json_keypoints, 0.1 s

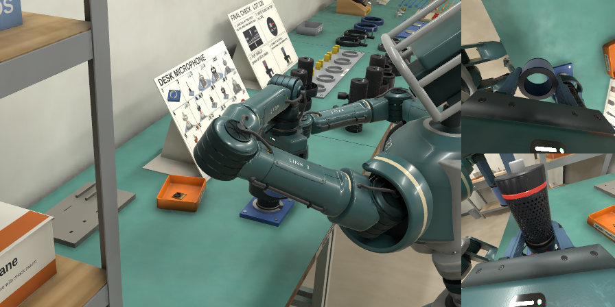R 405 74 97, -28 93 -25, 96 29 0, 53. L 313 167 150, 0 0 -100, 98 -21 0, 63. Base. Camera -403 1163 795, 59 -68 -43, -75 -66 3
{"right": {"points": [439.0, -37.2, 126.8, 370.4, 63.4, 96.7, 440.4, 84.6, 96.8]}, "left": {"points": [313.2, 167.0, 270.4, 353.5, 158.7, 150.2, 272.3, 176.2, 150.5]}, "base": [0.0, 0.0, 0.000]}

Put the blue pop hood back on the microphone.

{"right": {"points": [438.9, -37.1, 127.1, 374.9, 64.9, 96.9, 435.8, 83.3, 97.0]}, "left": {"points": [321.5, 158.6, 321.4, 356.9, 151.4, 201.3, 285.2, 166.9, 201.6]}, "base": [-0.2, 0.1, 0.000]}
